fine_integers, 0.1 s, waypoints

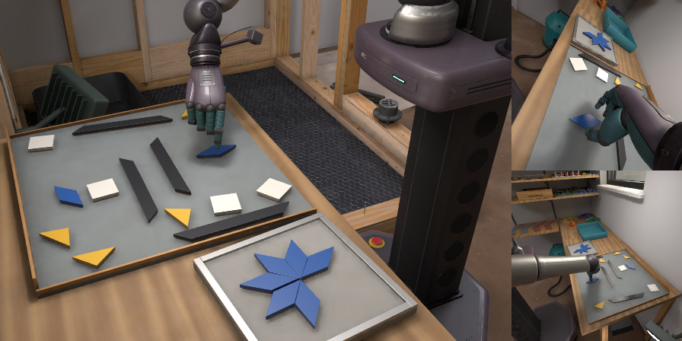R 456 -82 56, 0 0 -100, 33 94 0, 27, tips 15 17 124, 15 76 126, 6 43 74, -10 40 66, -21 39 59. Base. Camera 794 858 650, -34 -75 -57, -91 41 0
45625,-8240,5579,-5247,-30954,4,2744,1489,1722,12415,1505,7610,12551,628,4323,7374,-1019,4032,6591,-2123,3918,5931,0,0,0

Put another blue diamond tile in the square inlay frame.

45660,-8400,5406,-5207,-30973,14,2749,1500,1749,12417,1504,7567,12552,628,4327,7388,-1026,4035,6567,-2200,4021,5799,0,95,4
